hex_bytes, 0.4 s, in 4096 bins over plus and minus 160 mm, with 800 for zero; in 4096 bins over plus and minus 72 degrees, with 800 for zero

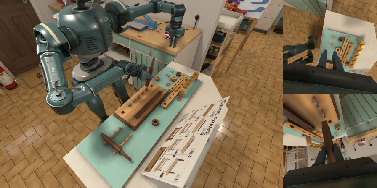R 41 534 641, 59 65 49, -59 -7 80, 25. L 200 470 868, 0 100 0, 78 0 -63, 18. Base. Camera 712, -1 74 68, 100 2 0

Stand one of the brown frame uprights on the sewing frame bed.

77391BA00773714724FFF800800800800800800D52800800800
